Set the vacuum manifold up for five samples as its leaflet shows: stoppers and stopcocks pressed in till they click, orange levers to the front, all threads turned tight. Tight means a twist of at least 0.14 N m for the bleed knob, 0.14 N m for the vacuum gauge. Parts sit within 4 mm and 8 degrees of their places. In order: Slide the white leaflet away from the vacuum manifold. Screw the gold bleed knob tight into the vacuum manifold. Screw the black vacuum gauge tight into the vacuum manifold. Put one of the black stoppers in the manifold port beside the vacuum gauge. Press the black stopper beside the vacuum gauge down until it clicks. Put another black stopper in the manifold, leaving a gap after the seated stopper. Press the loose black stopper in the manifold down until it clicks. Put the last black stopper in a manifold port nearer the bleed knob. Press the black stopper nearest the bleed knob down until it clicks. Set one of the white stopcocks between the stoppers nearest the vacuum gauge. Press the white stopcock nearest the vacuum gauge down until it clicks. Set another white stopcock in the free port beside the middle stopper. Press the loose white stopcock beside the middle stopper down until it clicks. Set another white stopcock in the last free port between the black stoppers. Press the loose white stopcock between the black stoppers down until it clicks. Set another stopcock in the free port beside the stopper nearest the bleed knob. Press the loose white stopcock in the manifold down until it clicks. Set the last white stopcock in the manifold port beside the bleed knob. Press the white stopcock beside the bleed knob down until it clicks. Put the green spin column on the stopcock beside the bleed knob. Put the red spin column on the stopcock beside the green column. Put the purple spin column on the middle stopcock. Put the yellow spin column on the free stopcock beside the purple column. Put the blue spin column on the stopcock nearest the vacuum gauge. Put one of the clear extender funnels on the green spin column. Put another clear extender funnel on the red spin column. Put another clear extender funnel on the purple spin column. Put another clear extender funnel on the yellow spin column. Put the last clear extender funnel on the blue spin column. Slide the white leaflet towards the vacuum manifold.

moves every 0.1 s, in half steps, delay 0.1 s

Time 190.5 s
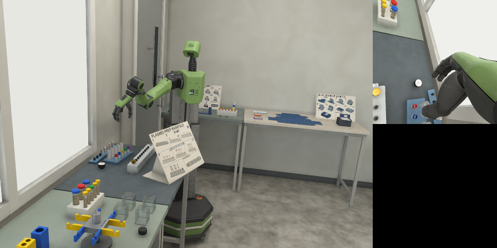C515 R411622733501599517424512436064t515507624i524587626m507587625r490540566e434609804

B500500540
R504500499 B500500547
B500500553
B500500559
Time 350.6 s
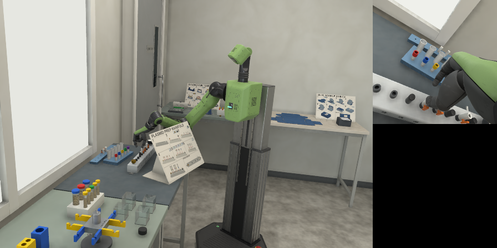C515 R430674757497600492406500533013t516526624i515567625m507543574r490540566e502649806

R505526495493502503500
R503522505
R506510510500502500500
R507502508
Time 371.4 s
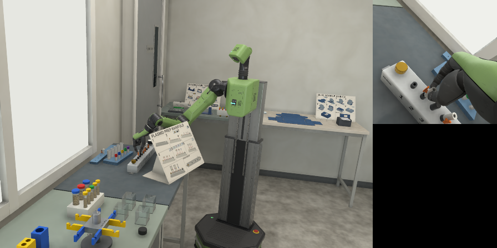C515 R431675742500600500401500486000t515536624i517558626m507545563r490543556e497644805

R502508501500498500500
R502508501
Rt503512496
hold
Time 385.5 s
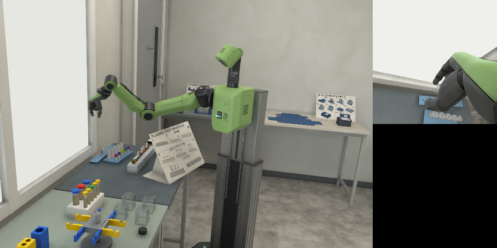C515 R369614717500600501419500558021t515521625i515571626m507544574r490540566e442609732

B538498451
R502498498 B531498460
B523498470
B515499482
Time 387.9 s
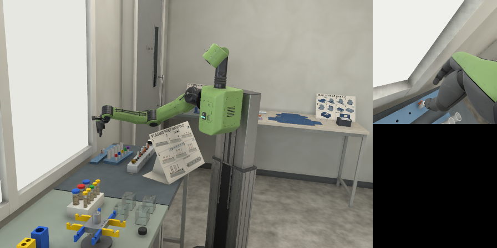C515 R365660763493598516459482589021t515521625i515571626m507544574r490540566e449626754

R504548530486534495500
R504550532486534497500
R504556538486532497500
R506560538486526497500
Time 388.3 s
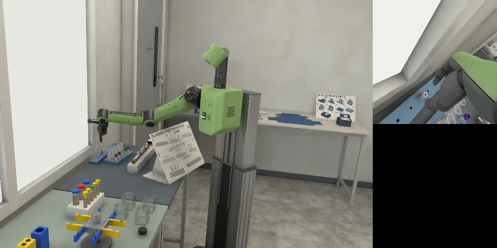C515 R366671770499600506482494598021t515521625i515571626m507544574r490540566e445623748

R508556535490516499500
R506546528496506500500
R505526518
R502508506
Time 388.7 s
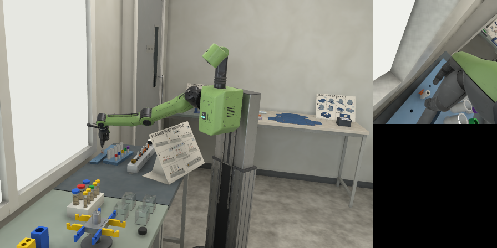C515 R367682777501600500492500600021t515521625i515571626m507544574r490540566e442621745

hold
R500500500500500500500
hold
R500498500
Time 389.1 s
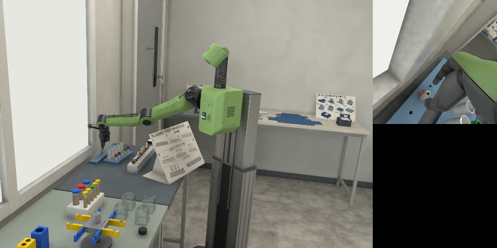C515 R367682777500600500492500600021t515521625i515571626m507544574r490540566e442621745

R500500500t500505500i500495500
R498516498500492500500t499513500i500487500
R496530498500486500500t499513500i500487500
R498532498500488500500t500505499i500497499
R498524498500490500500t501507498i501493498m499500499r500500499
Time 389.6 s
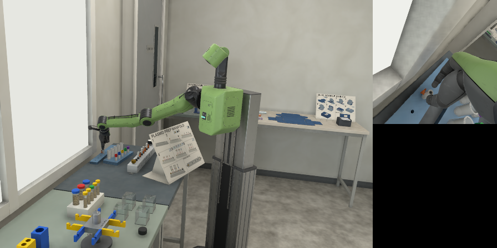C515 R366686777500600500486500599003t515533625i516559626m507544574r490540566e443622744

R500514498t501511497i502489497m500500497r500500497
Rt501514496i502486496
Ri502487496m500500497r500500497
Rm500500497r500500497
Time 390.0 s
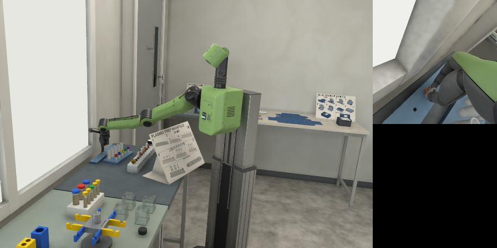C515 R366689777500600500483500599000t515536624i516558625m507544571r490540563e443623744

Rm500500497
Rm500500497r500500497
hold
R500498500m500500497r500501497
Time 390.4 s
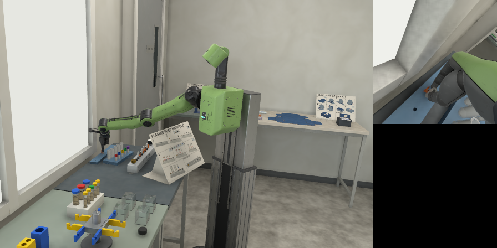C515 R366689777500600500483500599000t515536624i516558625m507544568r490540560e443623744

R500486500500506500500
R500468496500510500500
R497454482500510500500t502512496m500501497r500501499
R496448464500506500500
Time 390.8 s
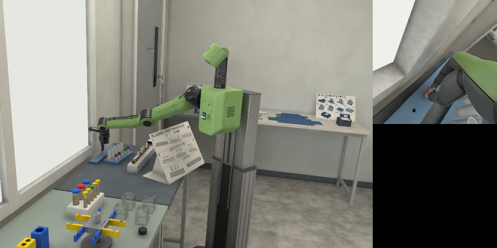C515 R366684776500600500487500599000t515536624i516558625m507544565r490541557e443622745

R496438446500500500500
R494428435500494500500r500501499
R494422431500488500500
R495420429500480500500
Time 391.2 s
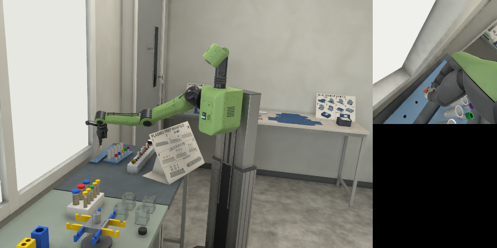C515 R365670764500600500486500599001t515536624i516558625m507545563r490542556e443623745

R493422429500472500500
R492422431498468498500
R492424433498466498500
R492428437500466500500
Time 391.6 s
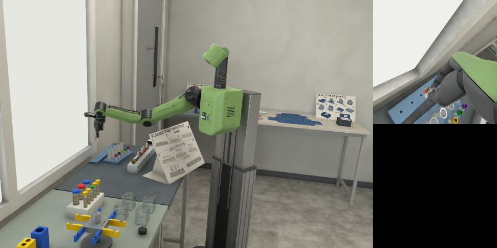C515 R363653750500600500466500594001t515536624i516558625m507545563r490543556e442622743

R492432441500466500500
R492434441500464500500
R494436441500464500500
R494436441500466500500
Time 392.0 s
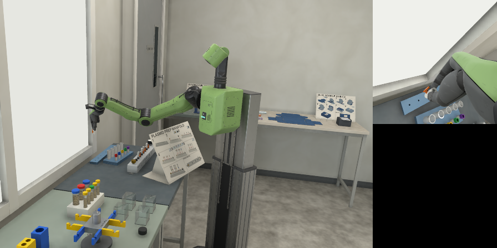C515 R362639737500600500442500582001t515536624i516558625m507545563r490543556e440620739

R494436443498466500500
R492434443500466500500
R494436443500466500500
R494436441500466500500
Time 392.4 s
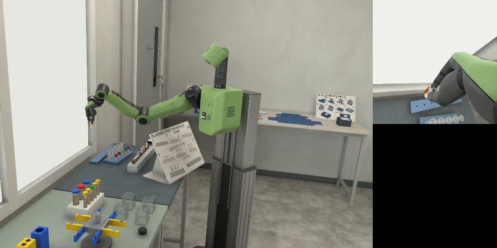C515 R360625725500600500424500564001t515536624i516558625m507545563r490543556e436616733

R494438443500466500500
R493442449500470500500
R496464468500482500500
R499488488500494500500
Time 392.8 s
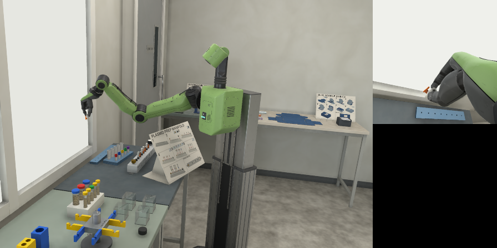C515 R359612714500600500411500545001t515536624i516558625m507545563r490543556e433611726

hold
hold
R500500500500500500500
B499500501
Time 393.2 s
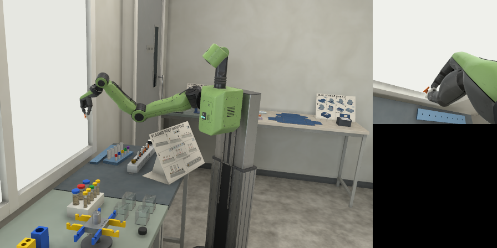C515 R359612714500600500410500544001t515536624i516558625m507545563r490543556e433611725

B494500509
R500498500 B484500523
R502498498 B472499540
R508496499 B462498553
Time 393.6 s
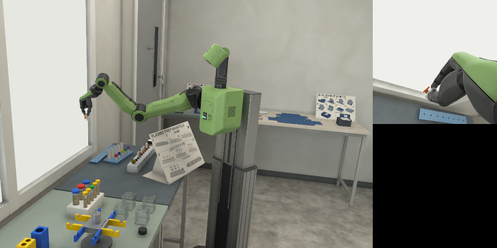C515 R361613707500600500408500540001t515536624i516558625m507545563r490543556e437611721

B456498562
R504496501 B452497567
R500500500 B452497569
B455497565
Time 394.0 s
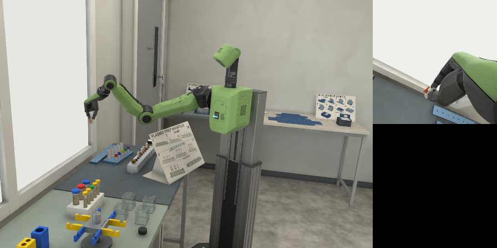C515 R378612683500600500402500521001t515536624i516558625m507545563r490543556e448611711

R498500499500500500500 B461498554
B469499542
B481499527
R496502500 B492500513
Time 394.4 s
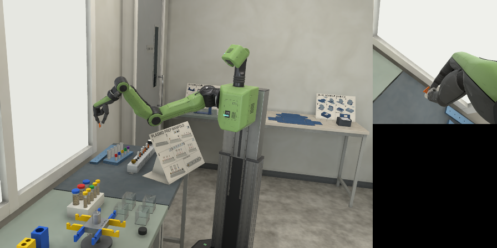C515 R393612668500600500400500506001t515536624i516558625m507545563r490543556e457611707

R494504499 B495500507
B489500511
B479499521
R509494505 B470499529
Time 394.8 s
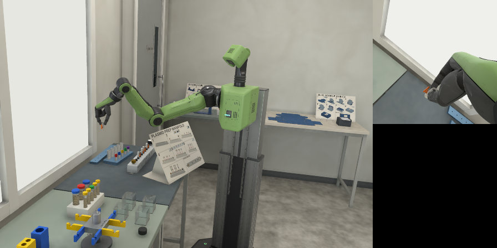C515 R396613665500600501400500503001t515536624i516558625m507545563r490543556e460611707

Rt501511497i502486495 B461498535
B454498542
R500500500 B447498549
B442497554
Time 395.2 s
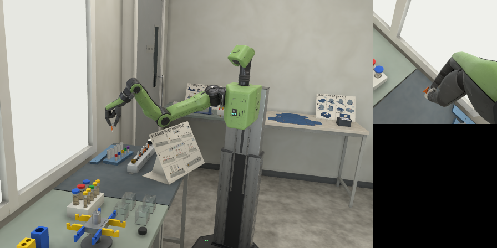C515 R413612660500600500400500492001t515535624i516557625m507545563r490543556e472611709

Rt502513496i502488496 B437496560
B434496563
R503498500 B431496564
B429496566
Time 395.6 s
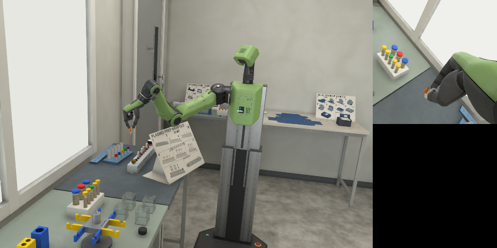C515 R439612656500600500404500474001t515535624i516557626m507545563r490543556e489611715

B428495567
B430495566
B433496563
B436496560
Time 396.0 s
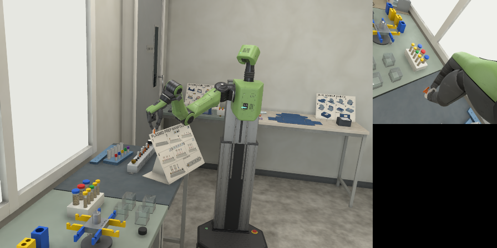C515 R468612657500600500411500455001t515535624i516557626m507545563r490543556e505611725

B440496556
B444497552
R499500498 B451497545
B459498539
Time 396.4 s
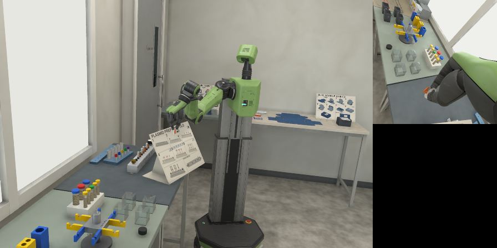C515 R492612663500600500420500440001t515535624i516557626m507545563r490543556e516611735

B466498531
R499504496 B474499522
B483499514
R497500499 B492499506
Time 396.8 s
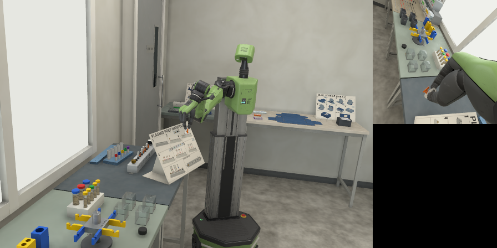C515 R504612667500600500425500433001t515535624i516557626m507545563r490543556e521611741

B498499498
R501502496 B500499489
B501499477
R497498503500500500500 B500499465
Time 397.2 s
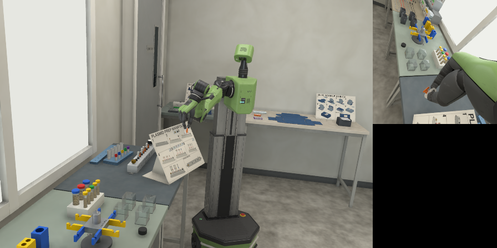C515 R500612670500600500424500435001t515535624i516557626m507545563r490543556e517611744

B500499454
R497498503 B500499444
R498500501 B500499436
B500499430
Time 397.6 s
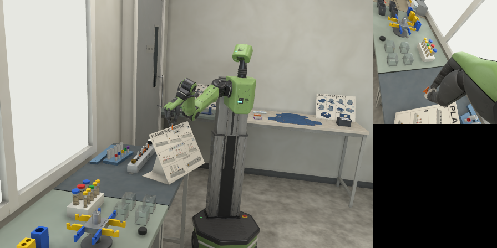C515 R475612686500600500415500447001t515535624i516557626m507545563r490543556e502611757

B499499426
R499498503 B499499422
B499499421
B500499421
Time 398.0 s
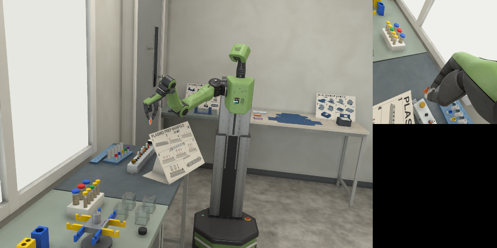C515 R443612716500600501405500467001t515535624i516557626m507545563r490543556e485611780

B499499426
R501500499500500500500 B499499430
R503500500 B499499437
B499499445
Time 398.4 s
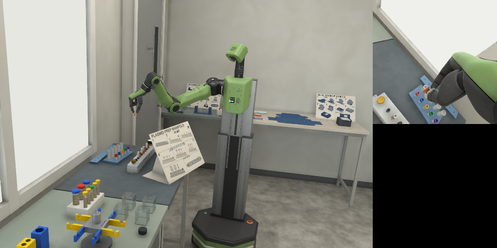C515 R419612751500600500401500489001t515535624i516557626m507545563r490543556e475611804

R503500500 B499499455
B499499465
R502500497 B499499477
B499499489
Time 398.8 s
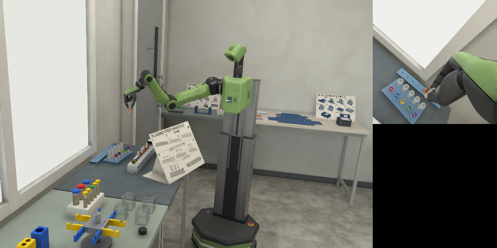C515 R410612774500600500400500501001t515535624i516557626m507545563r490543556e472611817

R504500497
R504500497
hold
R500500500
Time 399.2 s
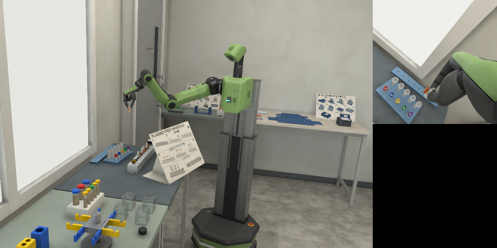C515 R410612775500600500400500502001t515535624i516557626m507545563r490543556e472611817

hold
hold
hold
R510520482500496500500 B500500500
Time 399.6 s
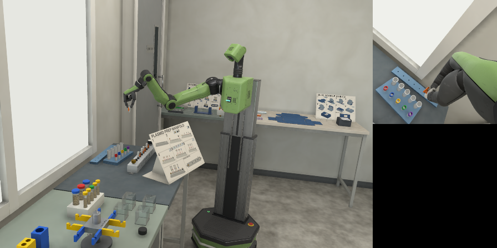C515 R410612776500600500400500502001t515535624i516557626m507545563r490543556e472611817

R516544466500492500500
R523564449500488500500
R525572441500484500500
R530578437500480500500
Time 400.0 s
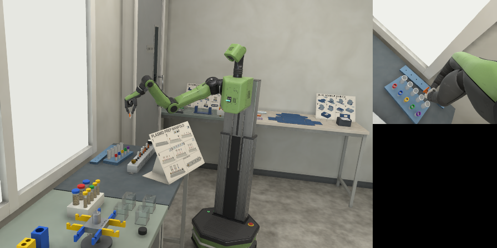C515 R414624766500600500400500494001t515535624i516557626m507545563r490543556e476618815

R530580437500478500500
R529580434500476500500
R529580434500476500500
R531582435498476499500
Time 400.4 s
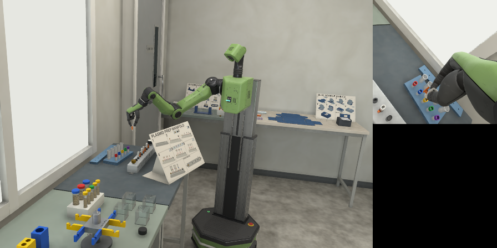C515 R420642752500600501403501476001t515535624i516557626m507545563r490543556e483627811

R530582437499474502500
R529584438499474502500
R528582440500476500500
R524576447500480500500
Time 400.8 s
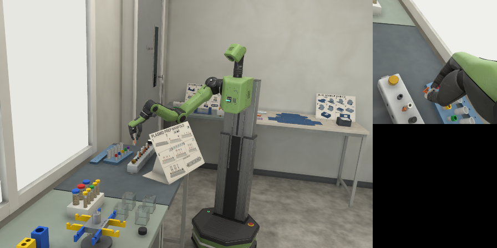C515 R426660739500600501409501459001t515535624i516557626m507545563r490543556e490632806

R519568456499482502500
R514556471499488502500
R507542483500492500500
R505524491
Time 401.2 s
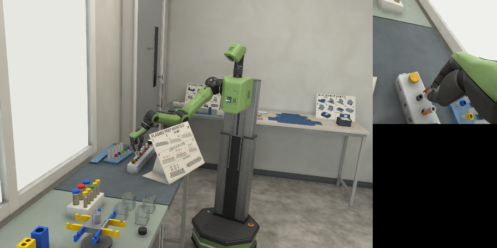C515 R429672733500600501414501450001t515535624i516557626m507545563r490543556e494634803

hold
hold
hold
R503496499
R505496498
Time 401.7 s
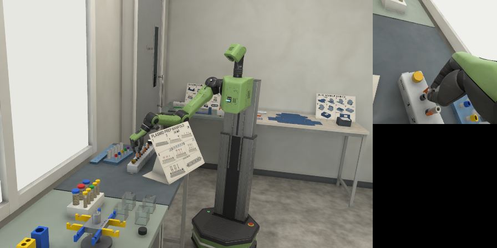C515 R429673732500600501414500449001t515535624i516557626m507545563r490543556e494634803

R505500498
R503504499500500500500
R500508500
R500510500
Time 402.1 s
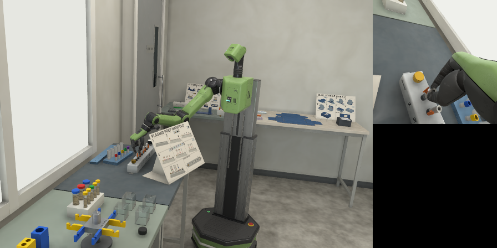C515 R430673732500600500414500449001t515535624i516557626m507545563r490543556e495634803

R499510502
R498508504
hold
hold
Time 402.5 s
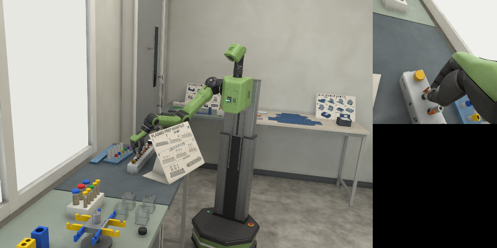C515 R430675732500600500414500449001t515535624i516557626m507545563r490543556e495635804

hold
Rt501506499i501493498
R500506500t500499500i500499500
Rt500498500i500501500
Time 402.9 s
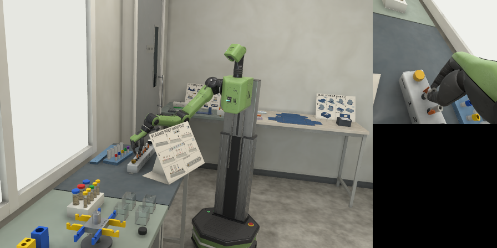C515 R430675732500600500414500449002t515535625i516557626m507545563r490543556e495635804

R500504500500500500500t500497500i500503500
R500494500t500497500i499504500
R500484500498502499500t500493500i499509500m500500502r500499502
R500486500493512496500t500495500m500497504r500499505
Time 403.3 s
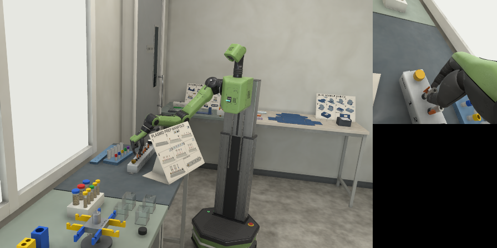C515 R430675732500600500414500449007t515531625i515561626m507545563r490543556e495635804

R503496499486524492500m500500505r500499505
R503504499480528491500m500500504r500499506
R501504498479526493500m499500507r500499505
R502502496481524494500r500499504
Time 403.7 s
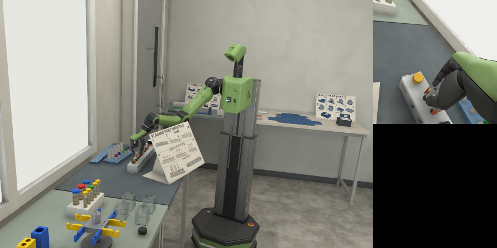C515 R430674732504599489407500464014t515527625i515568626m507544568r490541563e495637806

R504504497481522494500m500500505
R504516500489514496500
R504524502496504498500r500500501
R509520500
